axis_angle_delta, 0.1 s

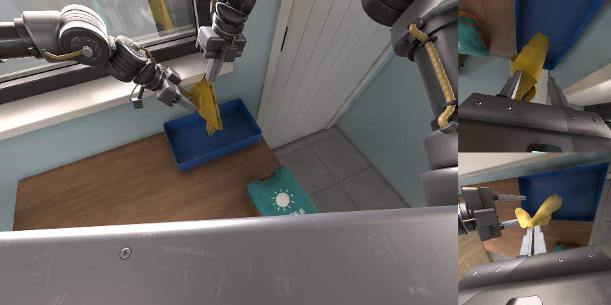R 553 23 372, -5 35 -94, 49 -81 -33, 2. L 553 100 284, 18 -54 -82, 94 34 -2, 54. Base. Camera 115 -3 725, 48 -3 -88, -6 -100 0

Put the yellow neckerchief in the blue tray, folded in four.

right position: 0.0 0.0 0.0; gripper: 0.0
left position: 0.0 0.0 0.2; rotation: -0.28 0.76 -0.58 7.7; gripper: 5.2
base: 0.0 0.0 0.0
